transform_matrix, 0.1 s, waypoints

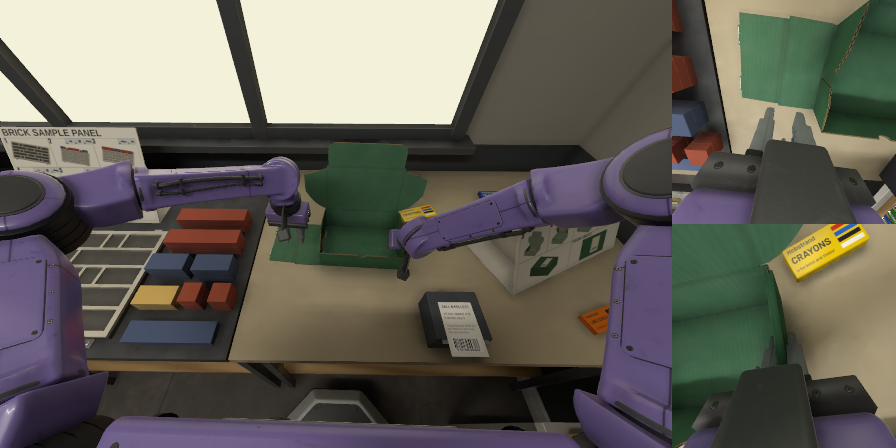R 562 -175 835, 56 -2 -83, -4 -100 0, 13. L 517 127 906, 4 0 -100, -8 -100 0, 28. Base. Head 2 50. Camera 128 3 1424, 65 2 -76, 3 -100 0
right matrix: 0.830 -0.039 0.556 0.562 -0.030 -0.999 -0.024 -0.175 0.557 0.003 -0.831 0.835; gripper: 0.013
left matrix: 0.996 -0.081 0.038 0.517 -0.081 -0.997 -0.003 0.127 0.038 0.000 -0.999 0.906; gripper: 0.028
base: 0.000 0.000 0.000
head: 0.030 0.868

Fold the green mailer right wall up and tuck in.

right matrix: 0.826 -0.077 0.558 0.567 -0.066 -0.997 -0.041 -0.239 0.560 -0.002 -0.829 0.835; gripper: 0.000
left matrix: 0.996 -0.082 0.032 0.525 -0.082 -0.997 -0.003 0.132 0.032 0.000 -0.999 0.905; gripper: 0.009
base: 0.000 0.000 0.001
head: 0.025 0.855
